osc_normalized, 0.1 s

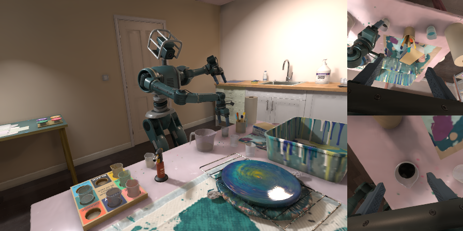R 506 69 106, 8 15 -99, 86 -50 0, 85. L 408 246 389, 49 -13 -86, 26 97 0, 87. Base. Camera 1028 -1138 539, -61 74 -26, 78 62 -7

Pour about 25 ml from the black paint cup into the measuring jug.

[0.000, 0.000, 0.000, 0.000, 0.000, 0.000, -0.55, 0.000, 0.000, 0.000, 0.000, 0.000, 0.000, -0.58, 0.000, 0.000, 0.000]
